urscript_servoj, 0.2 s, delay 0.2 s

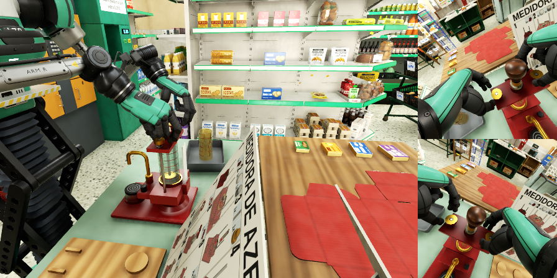R joints 54 41 -72 110 33 -64 75, 481 -41 1016, 0 27 -96, 100 1 0, 28, tips 15 26 123, 23 69 125, 6 69 125, -10 40 66, -21 39 59. L joints 21 25 -32 112 21 -76 45, 482 75 1015, 1 -26 -97, -100 0 -1, 30, tips 16 -25 124, 23 -70 125, 7 -71 125, -10 -41 66, -21 -39 59. Torso joints 409. Camera 691 -558 1255, -16 90 -41, 99 17 -1
servoj([0.9452, 0.7162, -1.2561, 1.9205, 0.5769, -1.1255, 1.3048]) # right
rq_move(179) # right
set_thumb([0.015, 0.026, 0.123]) # right
set_index([0.023, 0.069, 0.125]) # right
set_middle([0.006, 0.069, 0.125]) # right
set_ring([-0.010, 0.040, 0.066]) # right
set_little([-0.021, 0.039, 0.059]) # right
servoj([0.3666, 0.4405, -0.5528, 1.9539, 0.3591, -1.3269, 0.7783]) # left
rq_move(174) # left
set_thumb([0.016, -0.025, 0.124]) # left
set_index([0.023, -0.070, 0.125]) # left
set_middle([0.007, -0.071, 0.125]) # left
set_ring([-0.010, -0.041, 0.066]) # left
set_little([-0.021, -0.039, 0.059]) # left
set_torso([0.409])

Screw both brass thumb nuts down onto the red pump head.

servoj([0.9271, 0.8519, -1.2542, 2.0073, 0.6037, -1.0739, 1.2938]) # right
rq_move(183) # right
set_thumb([0.016, 0.029, 0.123]) # right
set_index([0.023, 0.067, 0.125]) # right
set_middle([0.006, 0.067, 0.125]) # right
set_ring([-0.010, 0.041, 0.066]) # right
set_little([-0.021, 0.039, 0.058]) # right
servoj([0.3712, 0.3773, -0.6199, 1.9709, 0.2739, -1.3678, 0.8296]) # left
rq_move(192) # left
set_thumb([0.016, -0.032, 0.123]) # left
set_index([0.023, -0.066, 0.125]) # left
set_middle([0.006, -0.067, 0.124]) # left
set_ring([-0.010, -0.040, 0.065]) # left
